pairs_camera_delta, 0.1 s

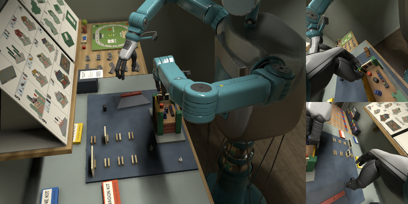R -109 -128 1362, -2 83 56, -54 46 -70, 68, tips 15 7 125, 21 89 126, 4 91 126. L 39 -48 1291, 5 74 67, 24 64 -73, 18, tips 15 -30 124, 21 -63 126, 4 -63 126. Base. Camera 915, -1 -80 -60

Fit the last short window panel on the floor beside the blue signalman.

R: position x=-16 y=+36 z=-25 rotation rx=-0.2 ry=+7.4 rz=+6.1 grip=-22 thumb thumb_x=+0 thumb_y=+13 thumb_z=+0 index index_x=+0 index_y=-11 index_z=+0 middle middle_x=+0 middle_y=-12 middle_z=+0 | L: position x=-12 y=+26 z=-49 rotation rx=-0.7 ry=-4.6 rz=-2.4 grip=+7 thumb thumb_x=+0 thumb_y=+3 thumb_z=+0 index index_x=+0 index_y=-4 index_z=+0 middle middle_x=+0 middle_y=-4 middle_z=+0 | base forward=+0 left=+0 turn_left=+0.0
